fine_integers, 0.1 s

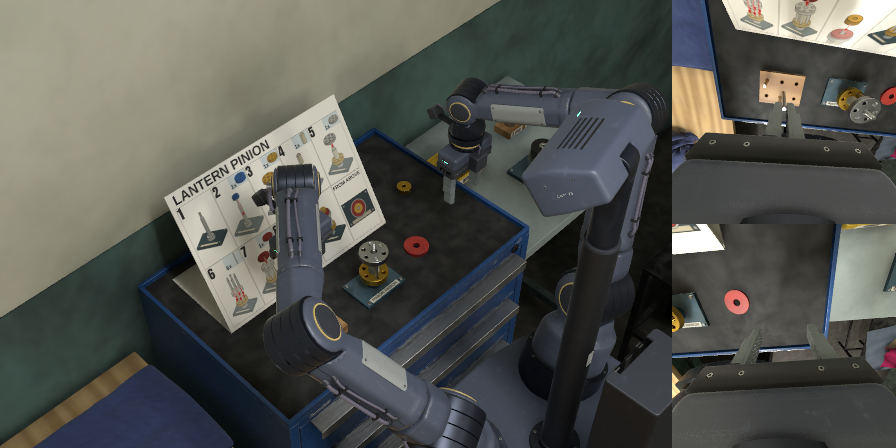R 416 -246 121, 0 0 -100, 0 -100 0, 65. L 446 155 163, 0 -1 -100, 4 -100 1, 6. Base. Camera -466 896 1504, 52 -47 -72, -69 -72 -3
41599,-24636,12129,-31404,-15,10,6498,44550,15549,16320,31351,614,-7,568,0,0,0

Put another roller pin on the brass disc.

41601,-24629,12149,-31404,-16,10,6498,43886,11922,18839,31413,1172,-52,0,6,20,1
